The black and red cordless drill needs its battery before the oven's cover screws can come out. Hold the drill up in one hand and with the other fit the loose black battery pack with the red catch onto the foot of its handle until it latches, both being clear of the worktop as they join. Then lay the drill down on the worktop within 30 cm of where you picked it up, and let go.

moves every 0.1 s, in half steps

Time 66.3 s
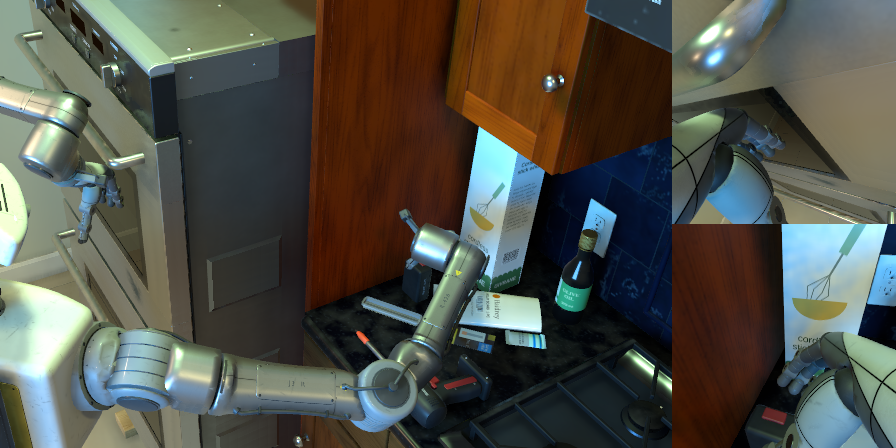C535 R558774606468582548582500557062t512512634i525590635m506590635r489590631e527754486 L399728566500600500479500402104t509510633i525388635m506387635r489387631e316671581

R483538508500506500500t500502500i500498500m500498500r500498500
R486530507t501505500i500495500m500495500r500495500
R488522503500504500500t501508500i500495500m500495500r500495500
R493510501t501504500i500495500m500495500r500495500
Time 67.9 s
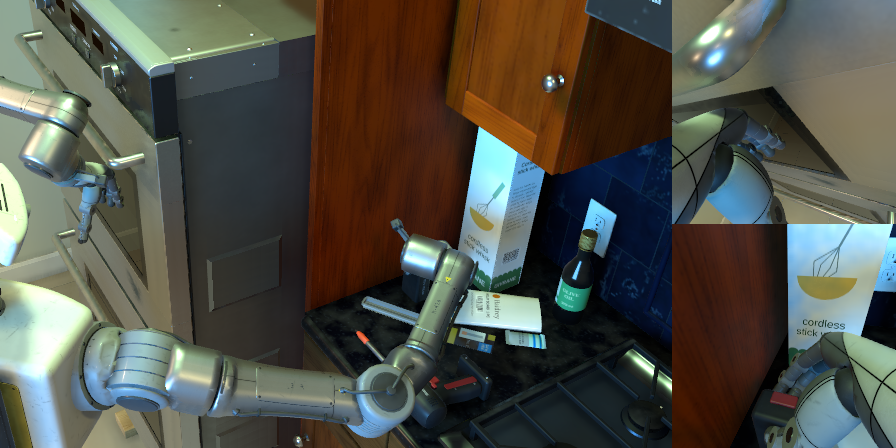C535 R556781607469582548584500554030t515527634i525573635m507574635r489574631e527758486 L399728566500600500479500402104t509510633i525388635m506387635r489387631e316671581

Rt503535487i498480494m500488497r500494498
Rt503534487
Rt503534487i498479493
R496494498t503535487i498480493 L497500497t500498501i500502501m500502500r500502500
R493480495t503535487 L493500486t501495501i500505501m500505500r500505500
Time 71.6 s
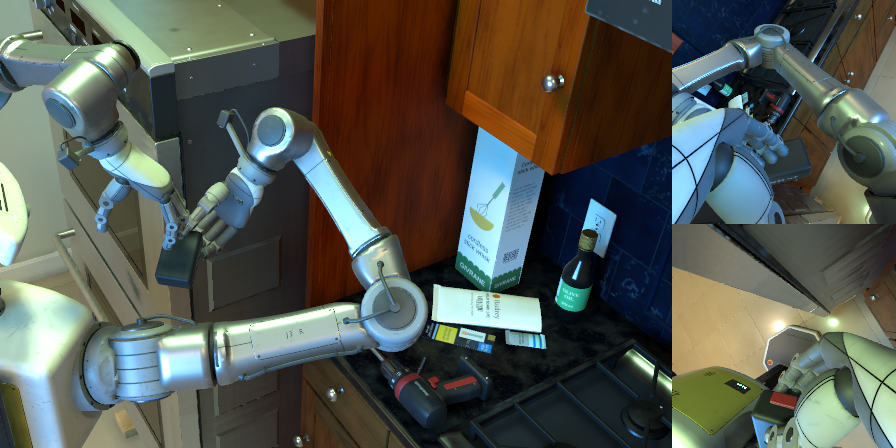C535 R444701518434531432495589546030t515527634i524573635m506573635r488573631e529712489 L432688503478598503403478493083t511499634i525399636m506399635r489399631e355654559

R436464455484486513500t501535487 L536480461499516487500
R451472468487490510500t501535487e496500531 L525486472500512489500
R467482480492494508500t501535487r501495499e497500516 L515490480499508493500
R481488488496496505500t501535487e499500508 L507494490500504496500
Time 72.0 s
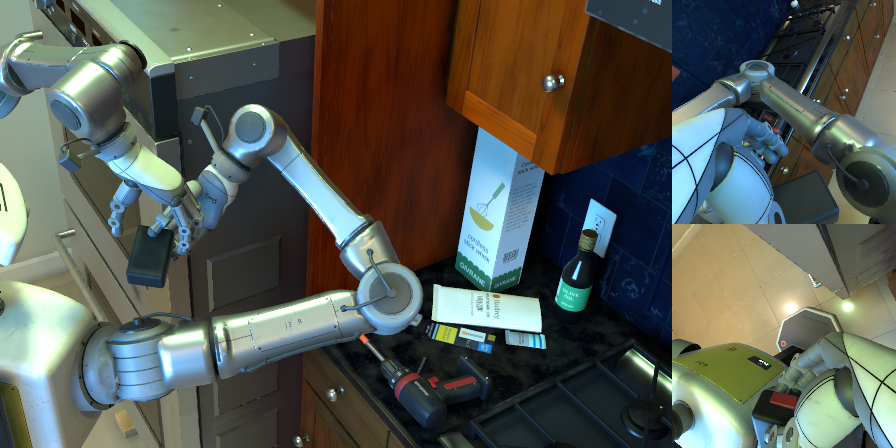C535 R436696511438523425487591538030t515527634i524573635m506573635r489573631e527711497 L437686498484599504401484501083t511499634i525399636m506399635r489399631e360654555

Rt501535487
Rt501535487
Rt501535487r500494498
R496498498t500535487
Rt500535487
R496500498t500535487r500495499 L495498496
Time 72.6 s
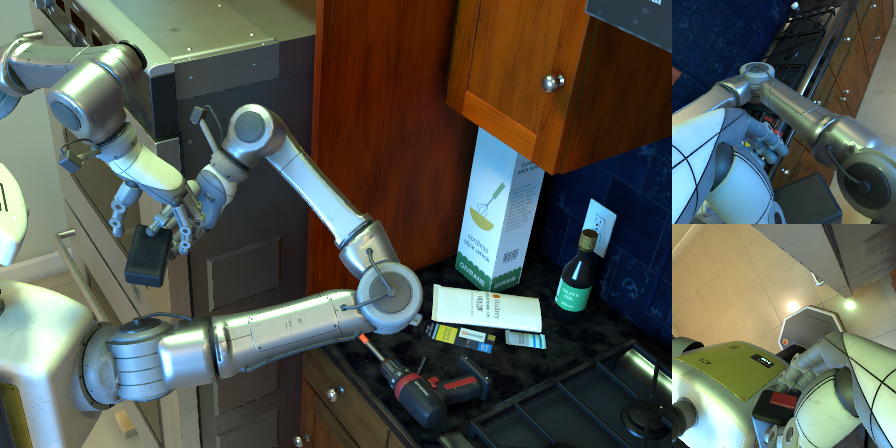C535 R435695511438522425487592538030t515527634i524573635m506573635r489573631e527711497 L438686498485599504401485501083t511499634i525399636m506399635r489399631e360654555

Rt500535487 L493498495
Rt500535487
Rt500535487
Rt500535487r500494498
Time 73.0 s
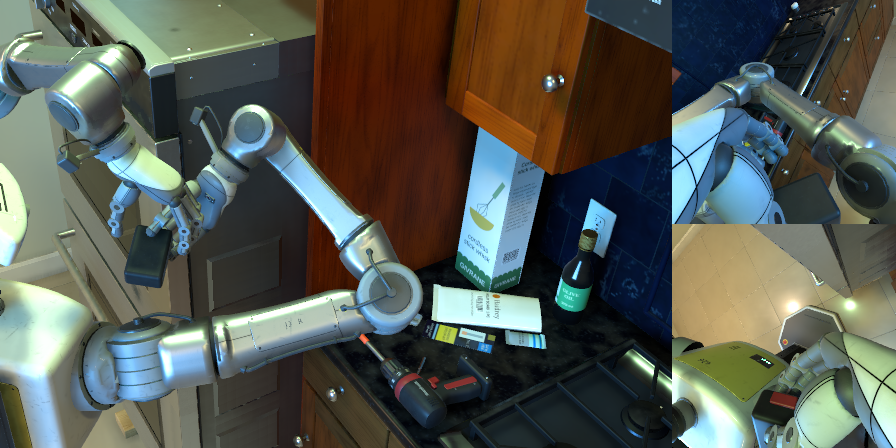C535 R435696511438522425487592538030t515527634i524573635m506573635r489574631e527711497 L437686498485599504401485501083t511499634i525399636m506399635r489399631e360654555

R496498498t500535487
Rt500535487 L494504498
Rt500535487r500495499 L493512497
Rt500535487 L491522496501500498500
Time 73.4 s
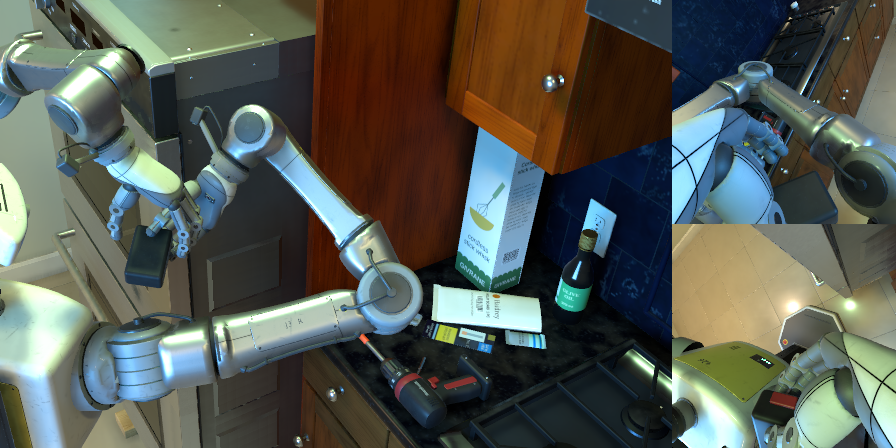C535 R435696511438522425487592538030t515527634i524573635m506573635r489573631e527711497 L437687498485599504401485501083t511499634i525399636m506399635r489399631e360654556

Rt500535487 L489530495502502496500
Rt500535487 L487534494
Rt500535487 L487536494501500498500
Rt500535487 L489532495501500498500t500497500i500503500m500503500r500503500
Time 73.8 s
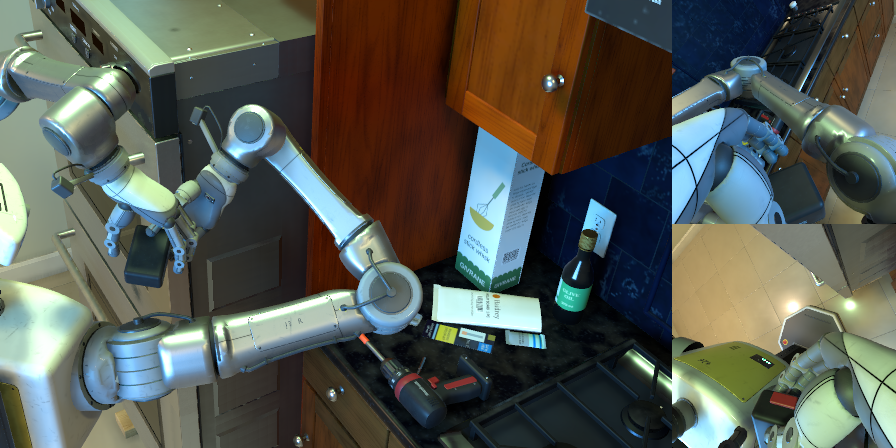C535 R435696511438522425487592538030t515527634i524573635m506573635r489574631e527711497 L435696497487599505401487502083t511499634i525399636m506399635r489399631e359656559

Rt500535487 L491524496t501494500i500506500m500507500r500505500
Rt500535487 L493514497501500498500t501495500i500504500m500505500r500505500
Rt500535487 L494506498t501495500i500504500m500505500r500505500
Rt499535487 Lt501496500i500504500m500505500r500505500
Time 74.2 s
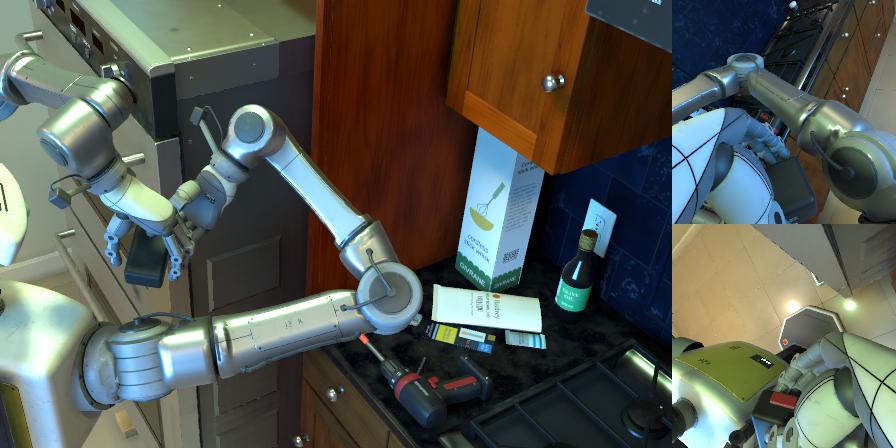C535 R435696511438522425487592538030t515527634i524573635m506573635r489574631e527711497 L434698497488599505401488502071t511493634i525405636m506406635r489405631e359657560

Rt499535487r500494498 Lt501496500i500504500m500504500
Rt499535487 Lt500492500i500504500r500505500
Rt499535487 Lt500499500i500501500r500501500
Rt499535487r500495499 Lt500498500i500503500m500504500r500503500
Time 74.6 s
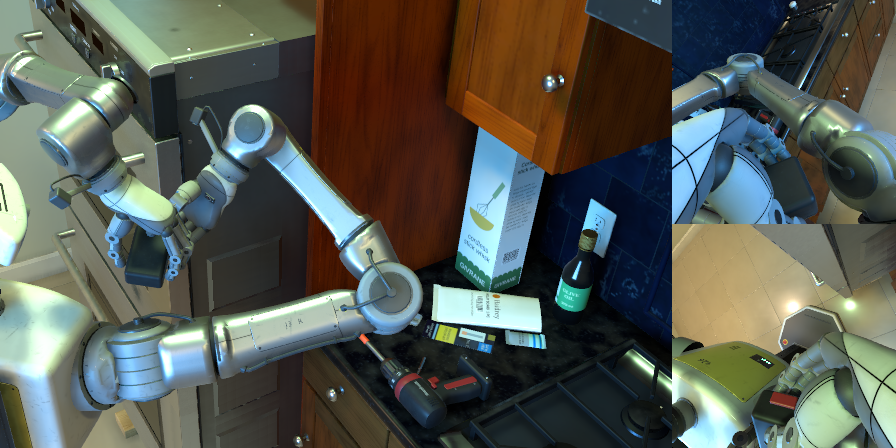C535 R435696511438522425487592538030t515527634i524573635m506573635r489573631e527711497 L434698497488599505401488502061t512487634i525409636m506410635r489410631e359657560

Rt499535487 Lt501496500i500505500m500505500r500505500
Rt499535487 Lt501496500m500505500
Rt499535487 Lt501496500i500505500m501500500r500505500
Rt499535487r500494498 Lt500493500m500502500r500501500
Rt499535487 Lt501479497i499510499m500506499r500503500
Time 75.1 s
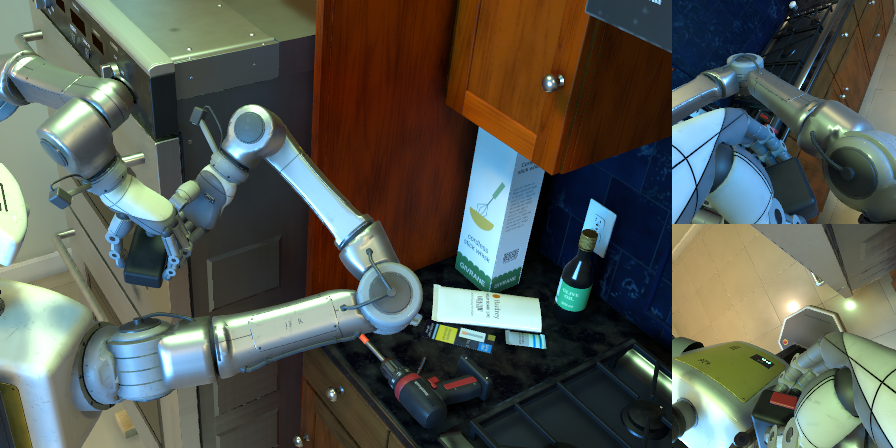C535 R435696511438522425487592538030t515527634i524573635m506573635r489573631e527711497 L434698497488599505401488502054t513484634i525414636m507413636r489413631e359657560

Rt499535487 Lt503466492i499518497m500510498r500505499
Rt499535487 Lt503463490i499520496m500511497r500506499
Rt499535487i499481494 Lt503463489i499523495m500513497
Rt499535487 Lt503463489
Rt499535487 Lt503463489
Rt499535487 Lt503463489
Rt499535487 Lt503463489
Rt498520494i499489497m500494498r500497499 Lt503463490
Rt500502500i500499500m500499500r500499500 Lt503463490
Rt500499500i500501500m500501500r500501500 Lt503463490i498522496
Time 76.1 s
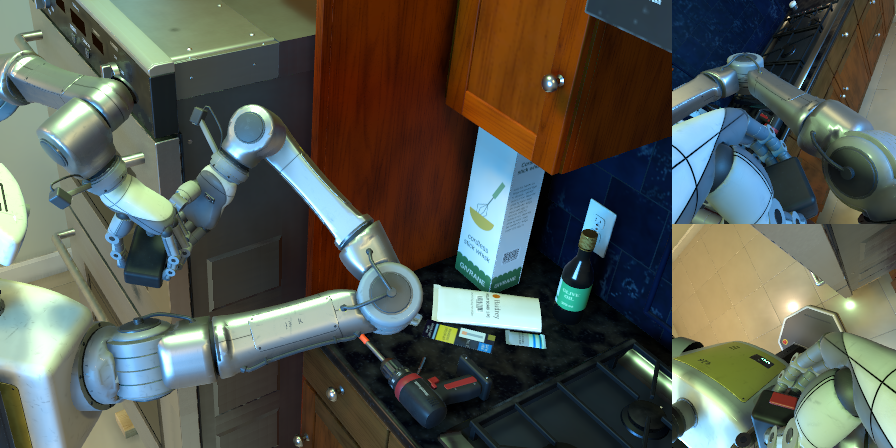C535 R435696511438522425487592538033t514525634i525573635m506574635r489574631e527711497 L434698497488599505401488502052t513483634i525415635m507414635r489414631e359657560

Lt503462489
Ri500501500m500501500r500501500 Lt503462489
Rt500500499m500501500r500501500 Lt503463489
Rt499496500i500504500m500504500r500505500 Lt503463489
Rt499492500i500508500m500508500r500508500 Lt503463489
Rt499494501i499509500 Lt503463489
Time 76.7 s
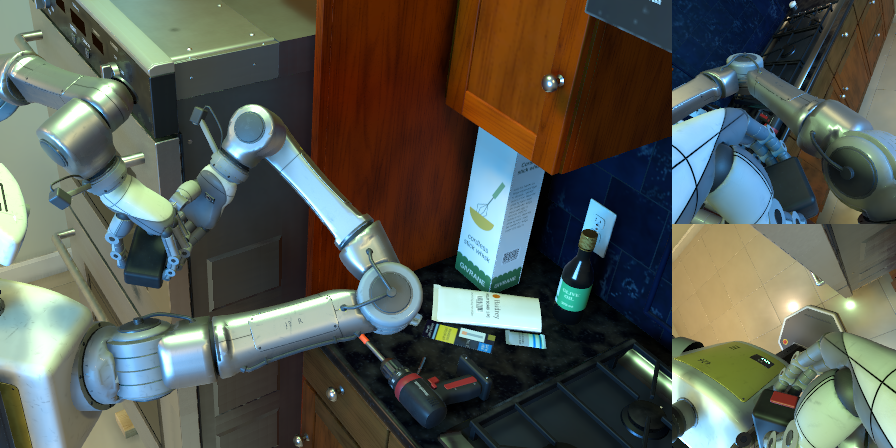C535 R435696511438522425487592538043t514521634i525579636m506580636r489580631e527711497 L434699497488599505401488502052t513483634i525415635m507414635r489414631e359657560

Rt500498500i499504500m500503500 Lt503463489
Lt503463489
Ri500498500 Lt503463489
R501498503t500497500i500502500m500503500r500503500 Lt503463490
R511494515t499494500i500506500m500506500r500506500 Lt503463490
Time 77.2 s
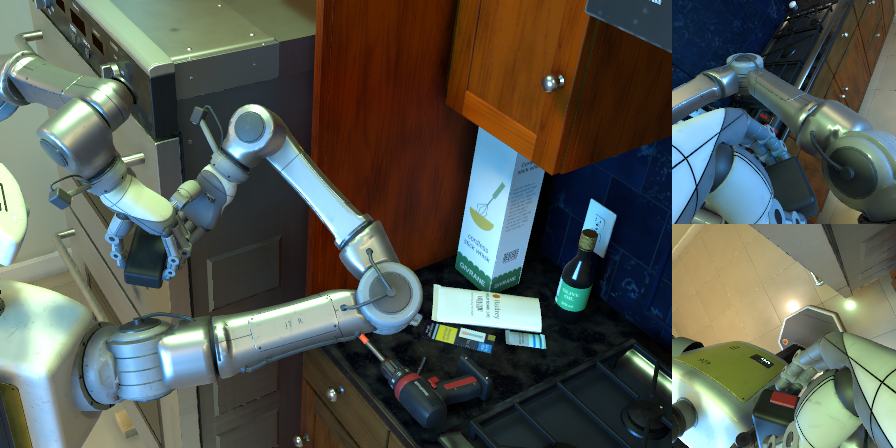C535 R436695512438522425487592538049t513518634i525583636m507584636r489584631e527711497 L434699497488599505401488502052t513483634i525415635m507414635r489414631e359658560

R523490532498504499500t499491500i500509500m500509500r500509500 Lt503463489
R537486546494510498500t499492500i500508500m500508500r500508500 Lt503463489
R546488550487520494500 Lt503463489
R546494546475538492500e507490459 Lt503463489
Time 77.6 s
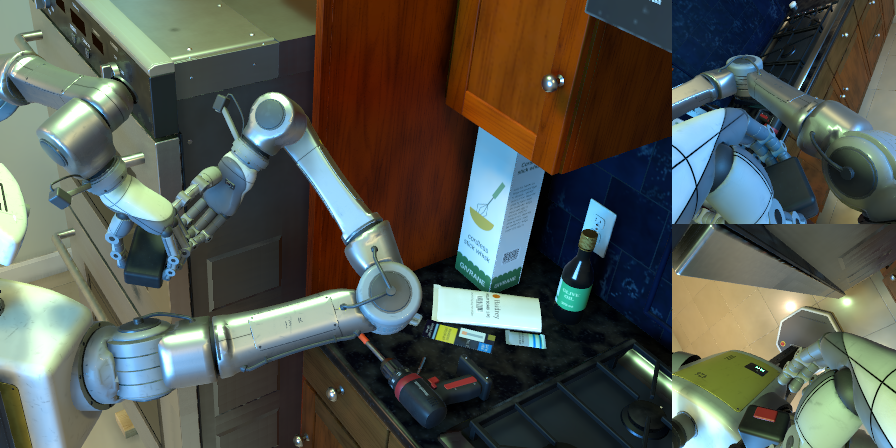C535 R443693521432519429491594534068t512509634i525593636m507593636r489594631e527712498 L434699497488599505401488502052t513483634i525415635m507414635r489414631e359658560

R544498540466552488500e506476440 Lt503463489
R545500537462556486500 Lt503463489
R545504537462556488500 Lt503463490
R546508539461556490500 Lt503463490
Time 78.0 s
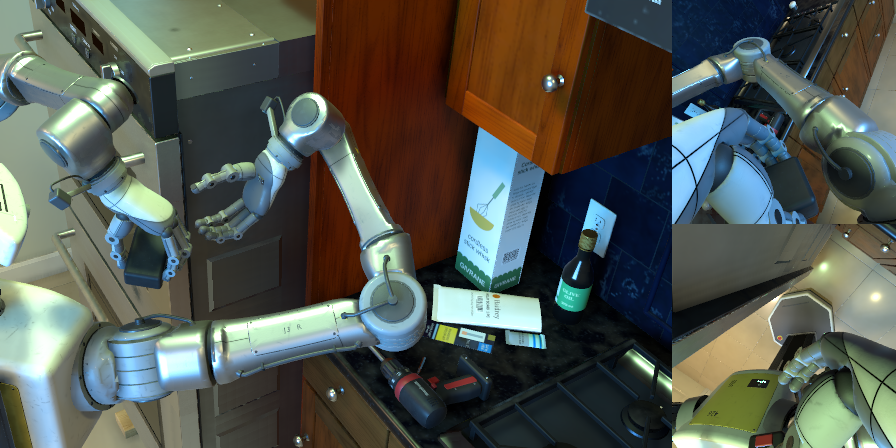C535 R453693531410511457508599507069t512508634i525594636m507594636r489594631e529707485 L434699497488599505401488502052t513483634i525415635m507414635r489414631e359657560

R551510539459554489500 Lt503463489
R552512535458554491500 Lt503463489
R553516534458554491500 Lt503463489
R556518531457554493500 Lt503463489
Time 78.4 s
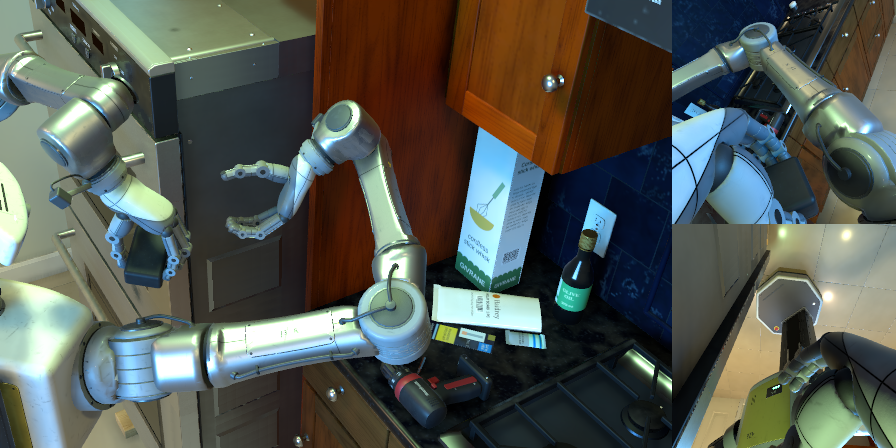C535 R465696542401509494511595472069t512508634i525594636m507594636r489594631e528704476 L434699497488599505401488502052t513483634i525415635m507414635r489414631e359658560

R557520529459554495500 Lt503463490
R558522527459552495500 Lt502463490
R558524527456552496500 L498496499500498500500t502463489
R559528525455552498500 L502494505496494498500t502463489
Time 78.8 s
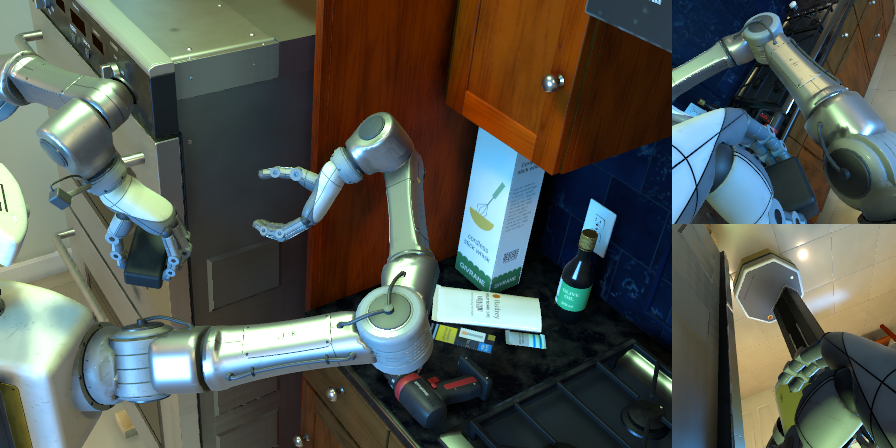C535 R478702550406516529496581441069t512508634i525594636m507594636r489594631e528702470 L435698497488599505401488501052t513483634i525415635m507414635r489414631e359657560

R561532520457552499500 L507490509493488497500t502463489
R561532515457552499500 L512484514491482496500t502463490
R562534513454552500500 L516480518488476497500t502463490
R563536512455552503500 L519478521486472496500t502463489
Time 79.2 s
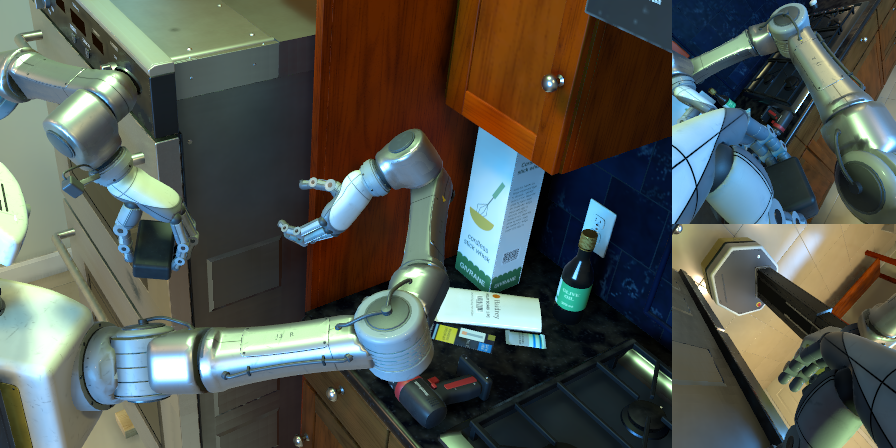C535 R493710555422531555469557424069t512508634i525594636m507594636r489594631e527701466 L438696500490599496401489489052t513483634i525415635m507414635r489414631e358658561

R563538510455552503500 L522478525485470496500t502463489e491496501
R563540505455552504500 L522478525483470495500t502463490e491496501
R562542503456552505500 L520478524483468493500t502463490
R562544498456552505500 L520476524485468494500t502463489
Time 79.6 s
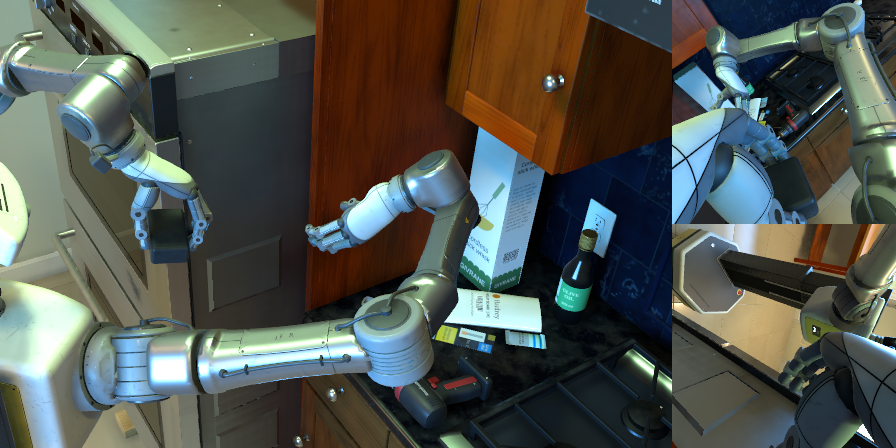C535 R509720558445549568437529428069t512508634i525594636m507594636r489594631e527701464 L443692505496598482406490468052t513483634i525415635m507414635r489414631e355657561

R561544496456552505500 L520476524485470496500t502463489
R560544491457552508500 L520478524485470496500t502463490
R561546489457552508500 L520480524485468496500t502463490
R560548487457554508500 L521478522483468495500t502463490
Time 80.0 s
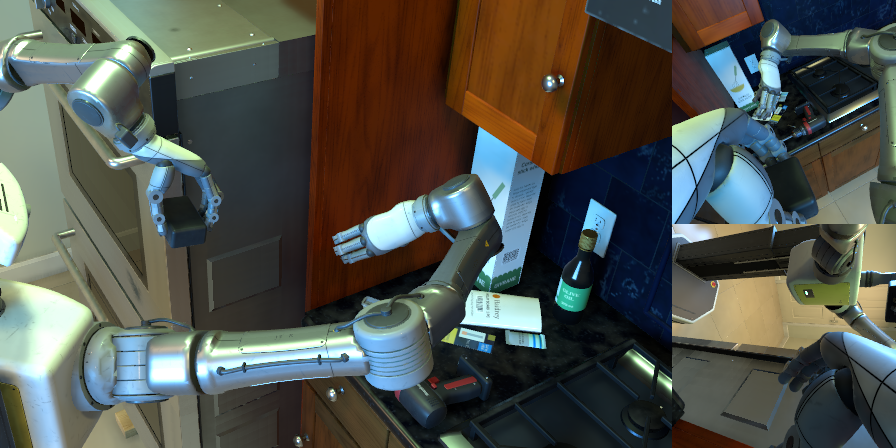C535 R522730557465567566415507448069t512508634i525594636m507594636r489594631e527701462 L448688510503596471414488451052t513483634i525415635m507414635r489414631e354656561

R559550484459554509500 L521478522483470493500t502463489
R560550482460554511500 L518478523485470494500t502463489
R560550478460554511500 L518478523485468496500t502463490
R559552475461554509500 L518480523485468496500t502463490
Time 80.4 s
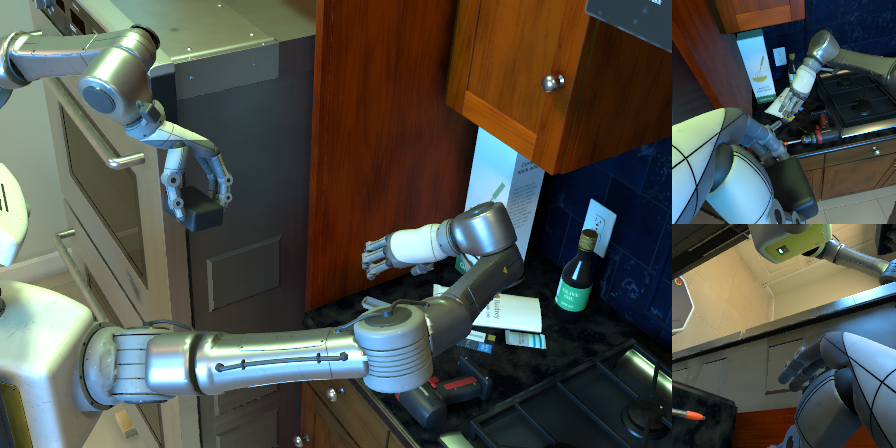C535 R538744553485586550401487492069t512508634i525594636m507594636r489594631e527702461 L455683515516590460429483432052t513483634i525415635m507414635r489414631e354655560

R557552472461554509500 L519480521485470496500t502463490
R557552468463556510500 L519478521483470495500t502463490
R556552465465556511500 L519478521483468495500t502463490
R557554463465558511500 L519478521485468496500t502463489
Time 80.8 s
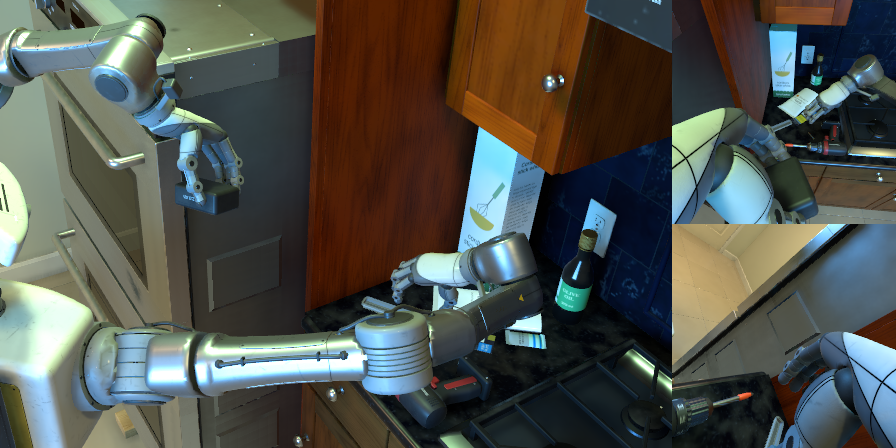C535 R550754546493595530407483532069t512508634i525594636m507594636r489594631e527703460 L459679520528584454443476421052t513483634i525415635m507414635r489414631e354654559

R557554459466558509500 L519480521485470496500t502463489
R556554455468558508500 L519480521485470496500t502463490
R555552454470556509500 L517480520485470496500t502463490
R549546458473552508500 L515482515487474494500t502463490
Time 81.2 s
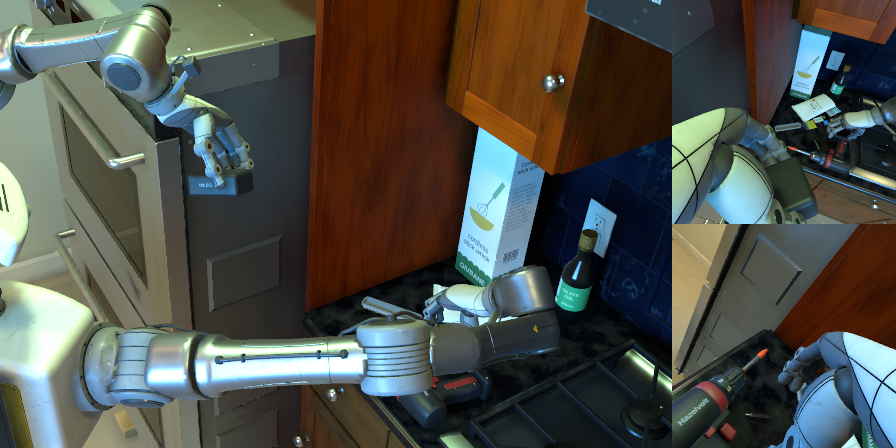C535 R563767537493599508431489572069t512508634i525594636m507594636r489594631e527704459 L465675525541578452461467414052t513483634i525415635m507414635r489414631e356653557

R539538465479542504500 L512486512491480496500t502463490
R527528472484530502500 L507488509493484497500t502463490
R514514482491518501500 L500492504494490498500t502463490
R503504493496508500500 L497494501t502463490
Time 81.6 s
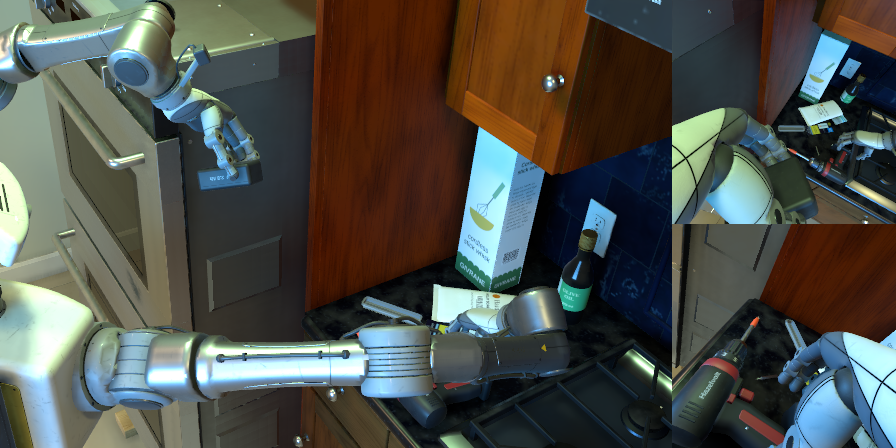C535 R572775530489599495455499589069t512508634i525594636m507594636r489594631e527706459 L469672528550573453473461412052t513483634i525415635m507414635r489414631e357652555

Lt502463490
Lt502463490
Lt502463490
Lt502463490
Lt502463490
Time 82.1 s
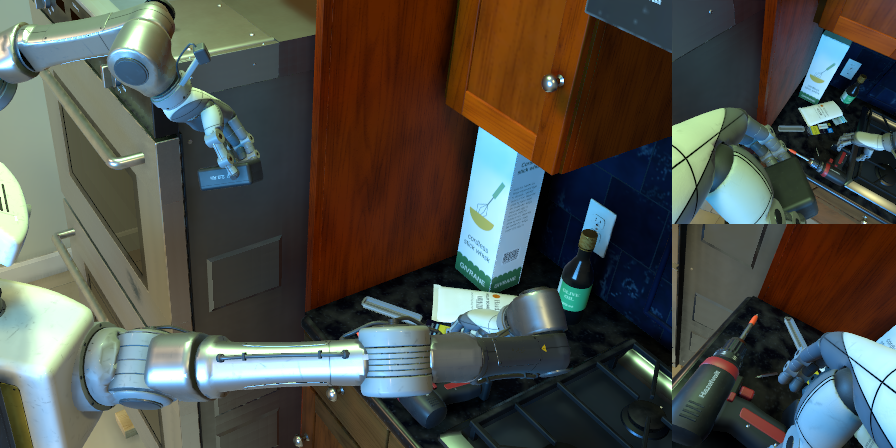C535 R572775529489599495456500590069t512508634i525594636m507594636r489594631e527706459 L469672528550573453473461412052t513483634i525415635m507414635r489414631e357652555

R496496498 Lt501463490
Lt501463490
Lt501463490
Lt501463490
Lt501463490
Lt501463490
R496506498 Lt501463490
R494520498 Lt501463490
R494532498 Lt501463490
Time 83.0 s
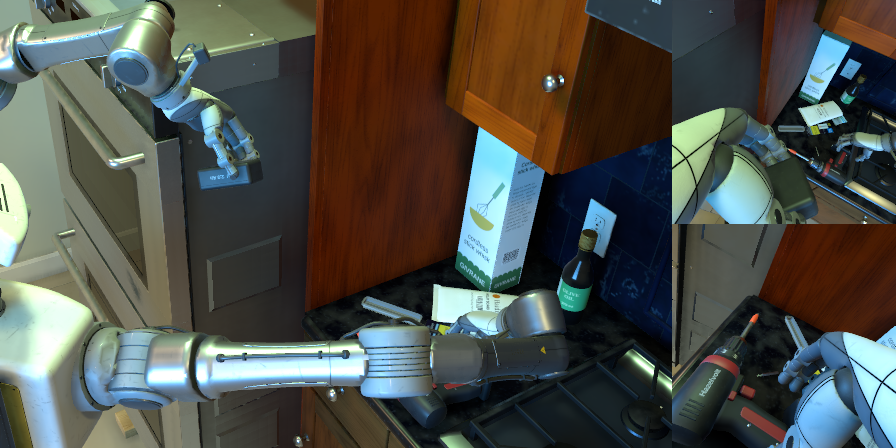C535 R572778530489599495456500590069t512508634i525594636m507594636r489594631e527706459 L468672528550572453473461412052t513483634i525415635m507414635r489414631e357652555

R493538497 Lt501463490
R493540497 Lt501463490
R493540497 Lt501463490
R493540497 Lt501463490
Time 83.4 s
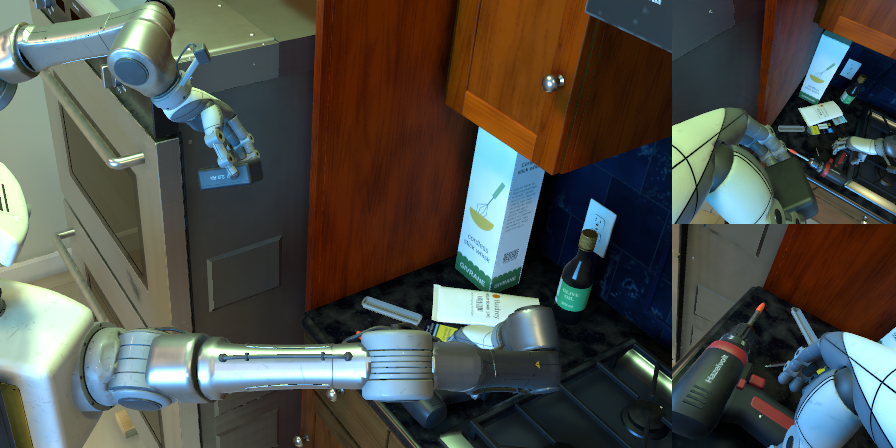C535 R571787529489599495456500590069t512508634i525594636m507594636r489594631e528709460 L469672528550573453473461412052t513483634i525415635m507414635r489414631e357652555

R493540497t500503500i500499500m500498500r500499500e505516513 Lt501463490
R494532498t501506500i500496500m500495500r500495500e504516511 Lt501463490
R494524499m500495500e504518506 Lt501463490
R497516497t501505500i500496500m500495500r499495500e503512508 Lt501463490
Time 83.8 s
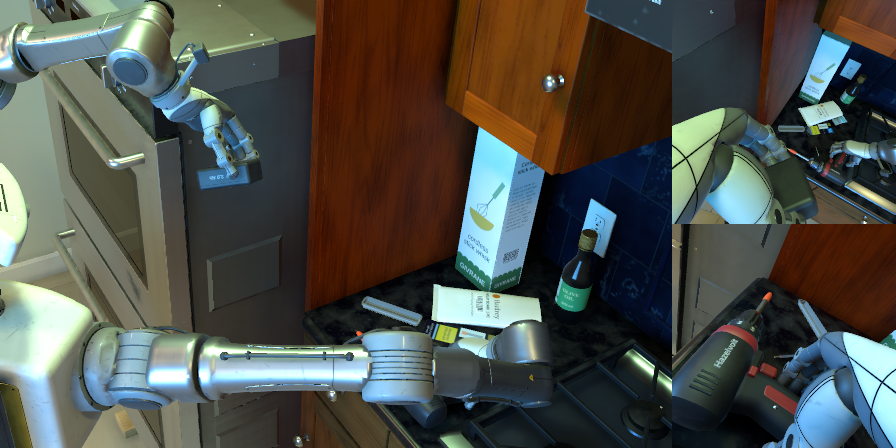C535 R570794529489599495456500590061t512513634i525591636m507590636r490591631e529712461 L468672528551572453473461412052t513483634i525415635m507414635r489414631e357652555

Rt501504500i500496500m500495500r499495500e502510505 Lt501463490
Ri500495500 Lt501463490
Rt500503500i500498500r499495500 Lt501463490
Rt501515498i500492499m500495499r499494500 Lt501463490
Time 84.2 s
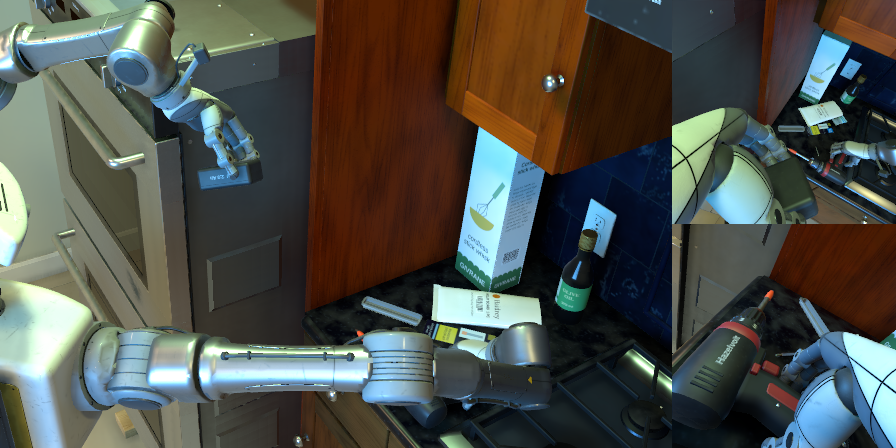C535 R570795529489599495456500590052t513517634i525586636m506585636r490586631e529712461 L468672528550572453473461412052t513483634i525415635m507414635r489414631e357652555

Rt502528494i499485498m500491498r499494500 Lt501463490
Rt503536489i499481496m500489497 Lt501463490
Rt503533490i499483496 Lt501463490
Rt503535489i499479495m500488497r499496500 Lt501463490
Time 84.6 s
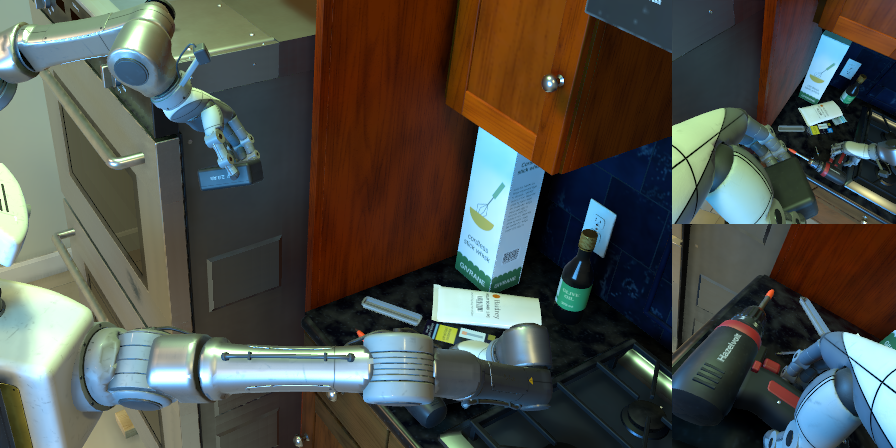C535 R571795529489599495456500590042t514523633i525581635m507581635r489581631e529712461 L469672528550573453473461412052t513483634i525415635m507414635r489414631e357652556

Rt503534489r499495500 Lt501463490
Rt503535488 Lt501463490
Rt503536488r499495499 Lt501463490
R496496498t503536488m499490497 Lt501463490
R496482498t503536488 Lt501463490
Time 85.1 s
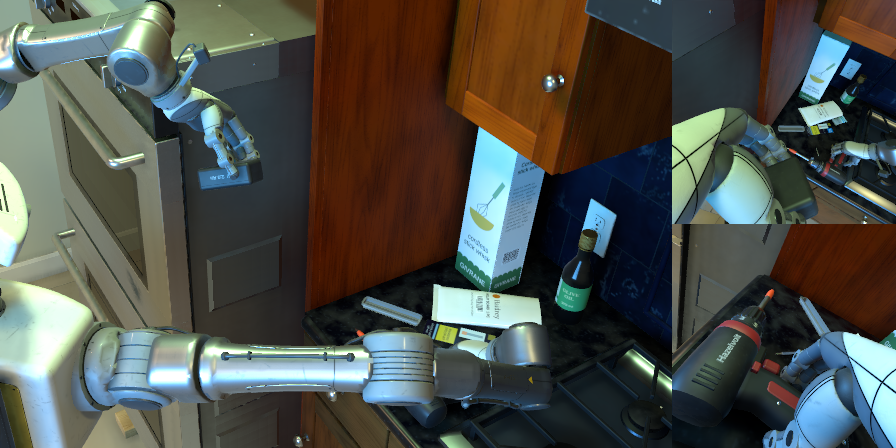C535 R570795529489599495456500590042t514522634i525581635m506580635r489579631e529712461 L469672528550573453473461412052t513483634i525415635m507414635r489414631e357652556

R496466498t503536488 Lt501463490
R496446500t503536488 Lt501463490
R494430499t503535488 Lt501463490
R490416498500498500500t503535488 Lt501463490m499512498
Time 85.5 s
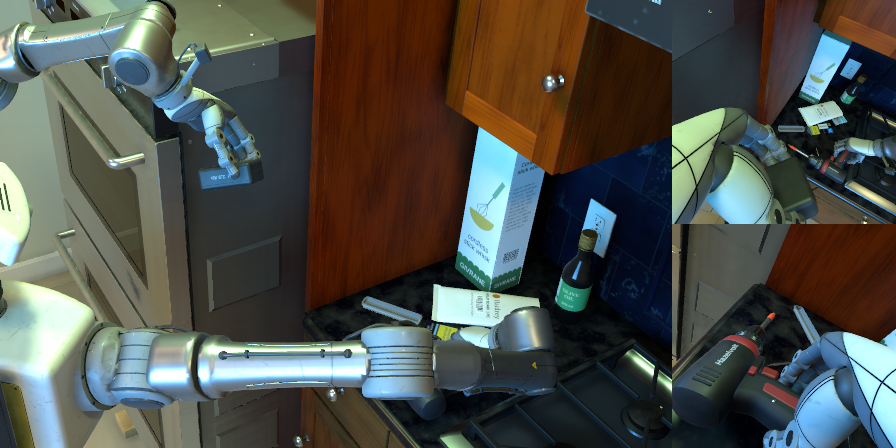C535 R570785529490599494456501590043t514523634i524583636m506580635r490578631e528707459 L469672528550573453473461412052t513483634i525415635m507414635r489414631e357652556

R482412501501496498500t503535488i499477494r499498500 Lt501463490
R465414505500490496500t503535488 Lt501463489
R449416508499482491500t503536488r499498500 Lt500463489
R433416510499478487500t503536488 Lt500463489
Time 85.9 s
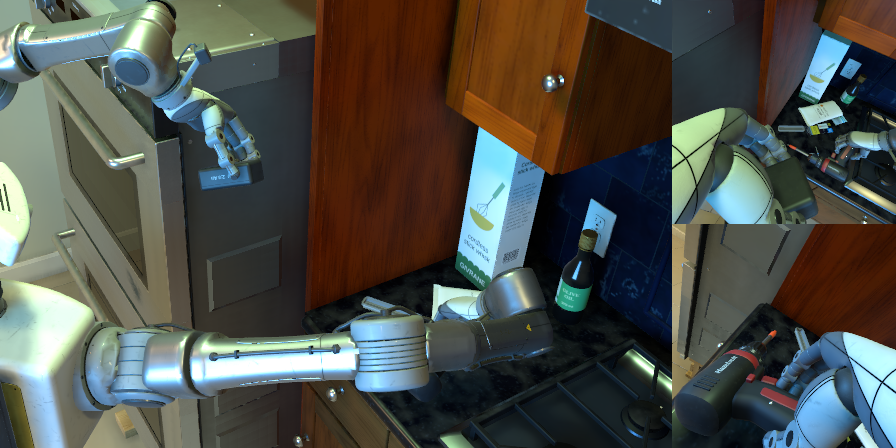C535 R563768531499600492448506585044t514522634i524584636m506580635r490578631e524697454 L469672528550573453473461412052t513483634i525415635m506414636r489414631e357652555

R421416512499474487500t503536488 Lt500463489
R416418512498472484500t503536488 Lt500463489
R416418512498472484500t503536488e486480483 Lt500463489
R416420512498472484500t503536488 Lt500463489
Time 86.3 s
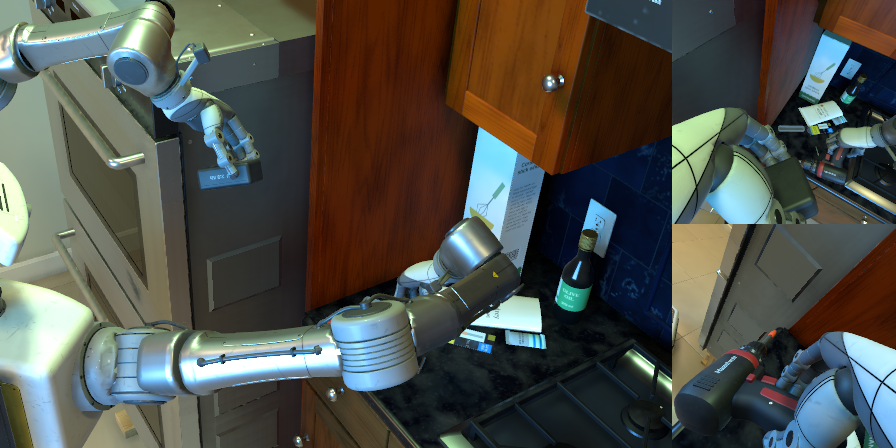C535 R546752533516598492433517572043t514522634i524584636m506580635r490578631e518688448 L468672528550573453473461412052t513483634i525415635m506414636r489414631e357652555

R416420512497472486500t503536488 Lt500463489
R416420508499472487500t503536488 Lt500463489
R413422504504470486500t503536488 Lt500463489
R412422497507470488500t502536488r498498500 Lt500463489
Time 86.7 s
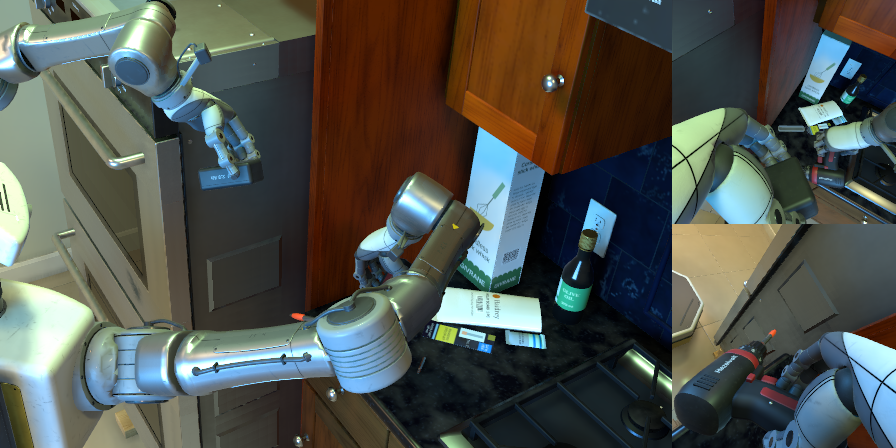C535 R532739535529596496423526559043t514522634i524584636m506580635r490578631e514683444 L469672528550573453473461412052t513483634i525415635m506414636r489414631e357652555

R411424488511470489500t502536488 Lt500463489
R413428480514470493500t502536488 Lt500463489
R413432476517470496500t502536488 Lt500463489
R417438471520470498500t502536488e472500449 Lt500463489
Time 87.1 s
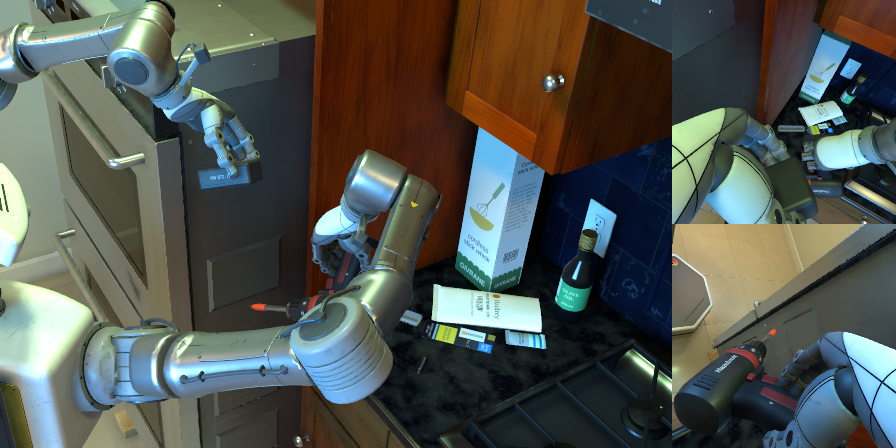C535 R512723532537592516413527542043t514522634i524584636m506580635r490578631e507678435 L469672528550573453473461412052t513483634i525415635m506414636r489414631e357652555

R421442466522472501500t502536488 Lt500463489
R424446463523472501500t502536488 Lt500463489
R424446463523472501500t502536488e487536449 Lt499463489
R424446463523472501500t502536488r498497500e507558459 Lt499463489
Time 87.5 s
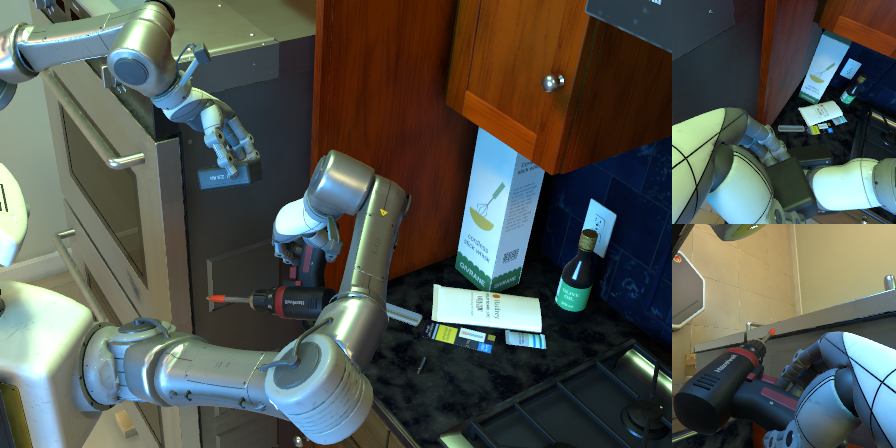C535 R496712525533586539407523528043t514522634i524584636m506580635r490578631e501682422 L468672528550572453473461412052t513483634i525415635m506414636r489414631e357652555

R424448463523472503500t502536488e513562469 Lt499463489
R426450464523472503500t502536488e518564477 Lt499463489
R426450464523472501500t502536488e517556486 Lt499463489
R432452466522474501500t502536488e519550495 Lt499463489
